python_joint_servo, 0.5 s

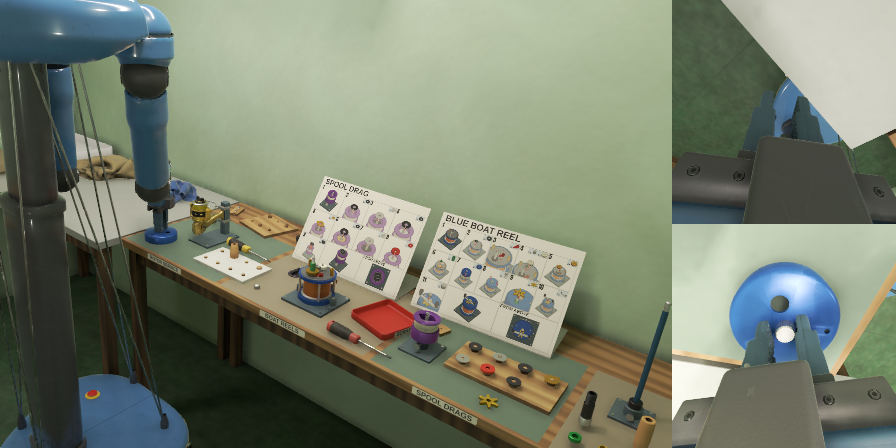R joints -50 18 73 0 -91 115, 381 138 43, 0 0 -100, -91 -42 0, 25. L joints 65 -6 118 0 -112 -25, 210 491 130, 0 0 -100, 63 -77 0, 21. Torso joints 749. Base. Camera -823 -1465 862, 76 54 -36, 60 -79 8
right.servo_j([-0.865, 0.314, 1.269, 0.001, -1.587, 2.004])
right.gripper.move(0.025)
left.servo_j([1.130, -0.112, 2.067, -0.001, -1.957, -0.445])
left.gripper.move(0.021)
torso.move(0.749)
base.move(0.000, 0.000, 0.000)

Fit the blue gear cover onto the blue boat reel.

right.servo_j([-0.866, 0.309, 1.310, 0.001, -1.623, 2.005])
right.gripper.move(0.000)
